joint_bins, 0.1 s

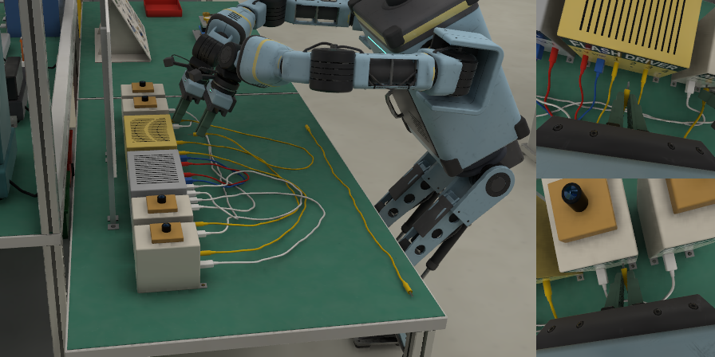R joints 124 17 -105 70 -103 63 -121, 693 -102 50, 41 1 -91, 0 -100 -1, 8. L joints 129 19 -105 83 -105 69 -111, 649 79 87, 43 1 -91, 1 -100 -1, 8. Torso joints 360. Base. Camera 872 1877 868, -20 -87 -45, -98 20 5

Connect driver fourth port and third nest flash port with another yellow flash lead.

127 125 128 122 128 127 126 0 128 128 128 127 128 128 127 0 128 128 128 128
